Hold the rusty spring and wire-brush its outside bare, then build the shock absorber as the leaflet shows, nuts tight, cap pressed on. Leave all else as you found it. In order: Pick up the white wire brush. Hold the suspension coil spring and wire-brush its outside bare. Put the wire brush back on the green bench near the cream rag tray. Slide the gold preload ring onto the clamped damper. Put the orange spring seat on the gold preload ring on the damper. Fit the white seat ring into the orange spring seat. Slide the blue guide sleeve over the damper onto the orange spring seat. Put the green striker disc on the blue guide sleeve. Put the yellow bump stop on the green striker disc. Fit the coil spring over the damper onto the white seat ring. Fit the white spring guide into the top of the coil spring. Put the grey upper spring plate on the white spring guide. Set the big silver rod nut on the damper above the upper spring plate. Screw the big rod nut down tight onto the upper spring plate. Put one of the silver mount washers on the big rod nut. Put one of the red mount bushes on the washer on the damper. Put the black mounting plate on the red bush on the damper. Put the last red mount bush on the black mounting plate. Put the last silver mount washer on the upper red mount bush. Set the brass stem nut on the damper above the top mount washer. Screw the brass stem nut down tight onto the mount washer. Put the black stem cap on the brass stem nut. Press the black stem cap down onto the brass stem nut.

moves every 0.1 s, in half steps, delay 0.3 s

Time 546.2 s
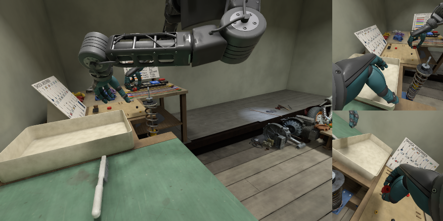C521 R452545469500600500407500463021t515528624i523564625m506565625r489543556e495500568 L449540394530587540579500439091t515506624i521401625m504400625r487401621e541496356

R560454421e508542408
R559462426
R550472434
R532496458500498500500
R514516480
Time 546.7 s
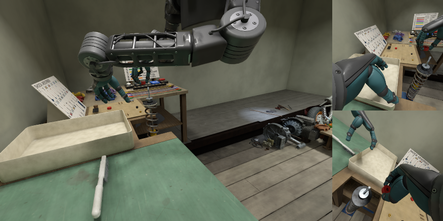C521 R468533448500600500407500463021t515528624i523564625m506565625r489543556e498513545 L449540394530587540579500439091t515506624i521401625m504400625r487401621e541496356

R504516496
R501506499
hold
hold
hold
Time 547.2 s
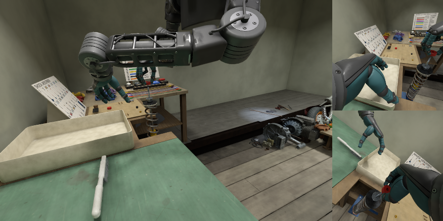C521 R472534442500600500408500462021t515528624i523564625m506565625r489543556e499515539 L449540394530587540579500439091t515506624i521401625m504400625r487401621e541496356

hold
R500504500
R501510499
R501512499
R501512499
R500512500
R500510500
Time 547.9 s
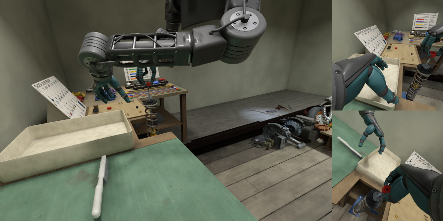C521 R473535442500600500408500462021t515528624i523564625m506565625r489543556e500515539 L449540394530587540579500439091t515506624i521401625m504400625r487401621e541496356

hold
R500502500
hold
hold
R500508500
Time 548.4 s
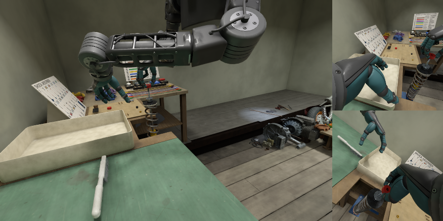C521 R473538442500600500408500462021t515528624i523564625m506565625r489543556e500515540 L449540394530587540579500439091t515506624i521401625m504400625r487401621e541496356

R500520500
R501536501
R500548500e500498511
R500546500e498498510
R499534501
R500524500
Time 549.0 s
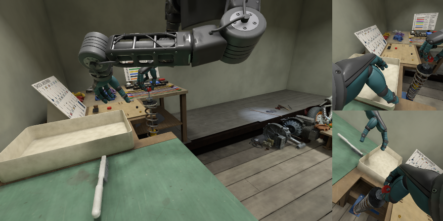C521 R473545442500600500408500462021t515528624i523564625m506565625r489543556e501514542 L449540394530587540579500439091t515506624i521401625m504400625r487401621e541496356

R500518500
R500508500
hold
hold
hold
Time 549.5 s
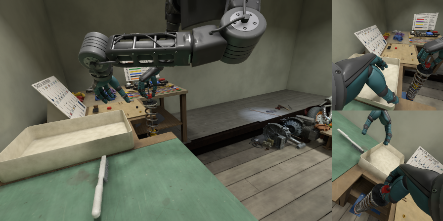C521 R473551442500600500408500462021t515528624i523563625m506565625r489543556e501514543 L449540394530587540579500439091t515506624i521401625m504400625r487401621e541496356

Rt500511497m500494498
Rt500508498i500496499m500496499
Rt500503500i500499500m500499500
Rt500499500i500501500m500501500
Rt501497500i500503500m500503500
Rt501495500i500505500m500505500
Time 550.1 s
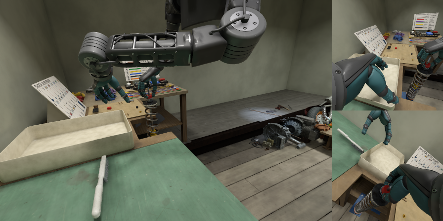C521 R473551442500600500408500462022t514528624i524564625m506566625r489543556e501514543 L449540394530587540579500439091t515506624i521401625m504400625r487401621e541496356

Rt501490500i500511500m500510500r500498504
Rt500493500i500509500m500507500r501497506
Rr501498508
hold
Rr500500504
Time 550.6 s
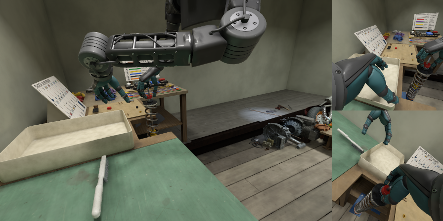C521 R473551442500600500408500462040t515519625i524574625m506575626r490541559e501514543 L449540394530587540579500439091t515506624i521401625m504400625r487401621e541496356

R500498500
R500486500
R500468500
R499444499
R496426501t500495500i500506500m500506500
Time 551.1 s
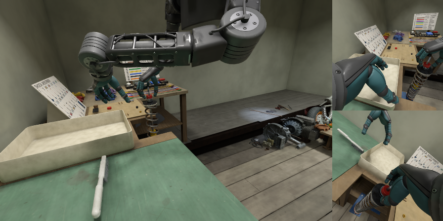C521 R473550442500600500408500462042t515518625i524575625m506576625r490540565e501514543 L449540394530587540579500439091t515506624i521401625m504400625r487401621e541496356

R480434511t500494500e480496494
R460458525e473490512
R430496543i500502500e470482541
R410526557e471472562
R399540565e472466569
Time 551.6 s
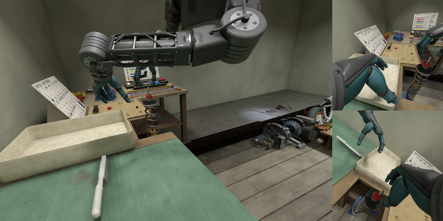C521 R468535445500600500408500462053t515513625i524581625m506581626r490540566e497513542 L449540394530587540579500439091t515506624i521401625m504400625r487401621e541496356

R399542565e474464565
R400542564e474464556
R399540563500502500500e475464546
R399540563
R399542563
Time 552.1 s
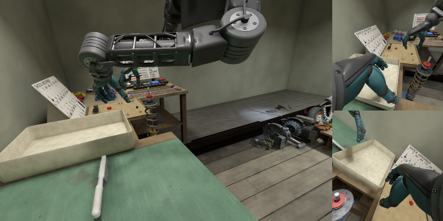C521 R445543459500600500408500462054t515512625i524581625m506582626r490540566e491507556 L449540394530587540579500439091t515506624i521401625m504400625r487401621e541496356

R400542564
R400540564
R399540563
R399540563
R400540564
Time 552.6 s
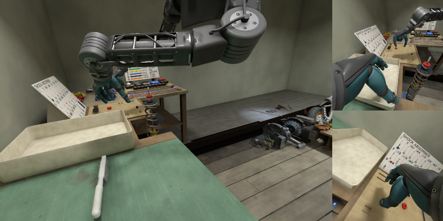C521 R415555478500600500407500462054t515512625i524581625m506582626r490540566e484497566 L449540394530587540579500439091t515506624i521401625m504400625r487401621e541496356

R400540564
R399540563
R400540561
R407538557
R417532553
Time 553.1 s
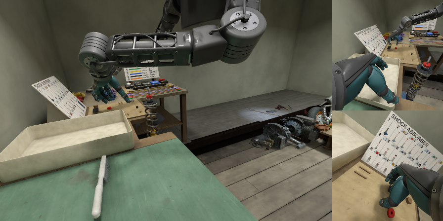C521 R387567496501600500407500462054t515512625i524581625m506582626r490540566e475493563 L449540394530587540579500439091t515506624i521401625m504400625r487401621e541496356

R442524538
R464514524
R486508511
hold
R500502503
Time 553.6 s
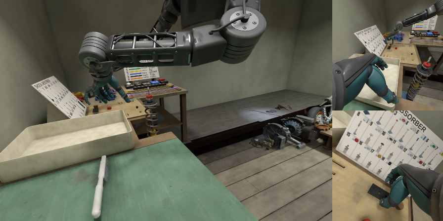C521 R369574507500600500407500462054t515512625i524581625m506582626r490540566e465492555 L449540394530587540579500439091t515506624i521401625m504400625r487401621e541496356

hold
R501502499
R503514494
R504530490
R506540489
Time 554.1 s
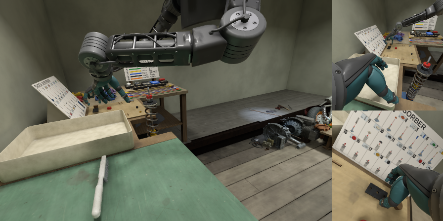C521 R368575508500600500407500462054t515512625i524581625m506582626r490540566e465492554 L449540394530587540579500439091t515506624i521401625m504400625r487401621e541496356

R504544490
R503540494
R500532497
R499516499
hold
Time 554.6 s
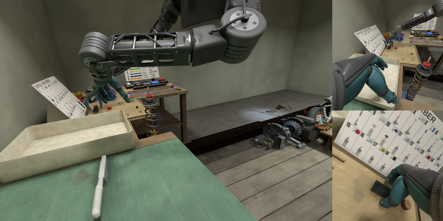C521 R369584506500600500407500462054t515512625i524581625m506582626r490540566e465494549 L449540394530587540579500439091t515506624i521401625m504400625r487401621e541496356

hold
Rt500506500i500495500m500495500
hold
Ri500495500m500495500
Rt500504500i500495500m501495500
Rt500504500i500495500m501495500
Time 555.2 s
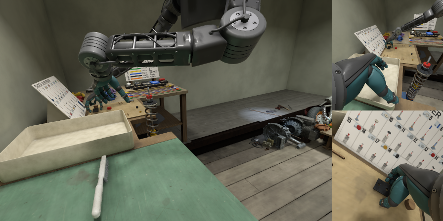C521 R369587505500600500407500462050t515514625i524579625m506579625r490540566e464495545 L449540394530587540579500439091t515506624i521401625m504400625r487401621e541496356

Rt500504500i500495500m500495500
Rt500504500i500495500m500495500
Rt500505500i500494500m500494500
Rt500502499i500499499m500499499
Rt500507498i499498499m500498498r500501499
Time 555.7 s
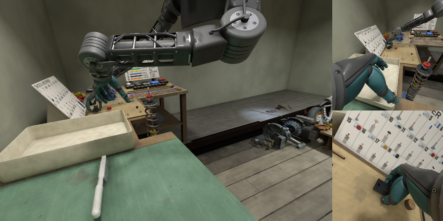C521 R369587505500600500407500462036t515520625i524572626m506572626r490540566e464495545 L449540394530587540579500439091t515506624i521401625m504400625r487401621e541496356

Rt501512497i499497499m500496498r500500497
Rt501513498i499495499
R500498500t501511498m499494499r500500497
R500486500i499494499r500500497
R501470499e503490528
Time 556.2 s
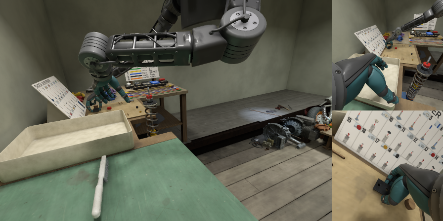C521 R369587506500600500407500462034t515522624i524571625m507571625r490540563e464495545 L449540394530587540579500439091t515506624i521401625m504400625r487401621e541496356

R513452493m500494498r500500497
R528442483
R554444467i500494499r500501497
R573450454
R583454450
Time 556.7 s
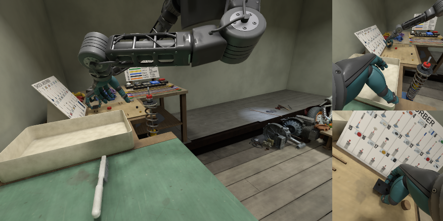C521 R372577504500600500407500462033t515522624i523571625m506571625r490540559e467493554 L449540394530587540579500439091t515506624i521401625m504400625r487401621e541496356

R583454450t500511498r500501499
R581452449
R583452447
R583454447r500501499
R584456449
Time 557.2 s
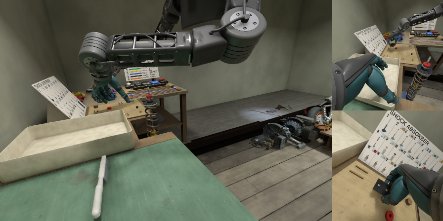C521 R393564491500600500407500463033t515522624i524570625m506571625r490542557e477494564 L449540394530587540579500439091t515506624i521401625m504400625r487401621e541496356

R584456449
R583456447
R583456447e513512493
R584456449
R584456449
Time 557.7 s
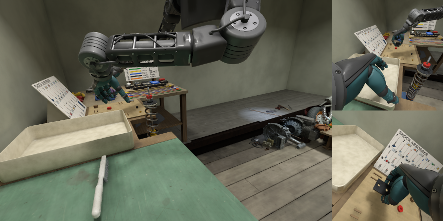C521 R416552477500600500407500463033t515522624i524570625m506571625r490543556e483497566 L449540394530587540579500439091t515506624i521401625m504400625r487401621e541496356

R584458449
R585460447
R585462447
R585464447
R585464447
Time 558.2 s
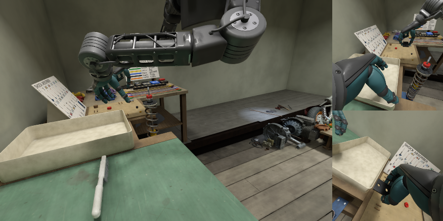C521 R439540463500600500407500463033t515522624i524570625m506571625r490543556e488503560 L449540394530587540579500439091t515506624i521401625m504400625r487401621e541496356

R587468446e515528444
R587476446
R578492451
R567508460
R543522475
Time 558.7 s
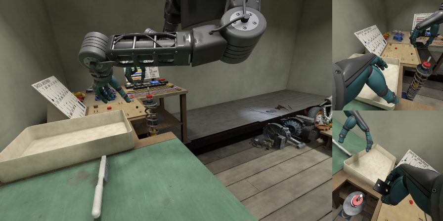C521 R462532448500600500407500463033t515522624i524570625m506571625r490543556e493511545 L449540394530587540579500439091t515506624i521401625m504400625r487401621e541496356

R520526489
R504518499500498500500
hold
hold
hold
